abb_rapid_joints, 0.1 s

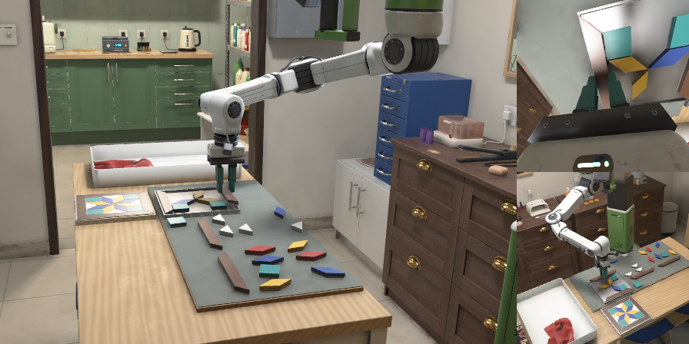R joints 11 75 -100 93 -106 81 -66, 693 293 54, 0 0 -100, 50 87 0, 23. Torso joints 486. Base. Camera -450 1380 565, 66 -70 -28, -72 -69 2
MoveAbsJ [11.1,74.9,-99.9,92.6,-105.8,81.1,-65.9], vmax, fine, tool0;
g_MoveTo 23.1;
Set_torso [486.3];
Set_base [0.0,0.0,0.0];

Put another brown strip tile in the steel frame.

MoveAbsJ [11.0,74.8,-100.0,92.5,-105.9,81.0,-65.9], vmax, fine, tool0;
g_MoveTo 19.1;
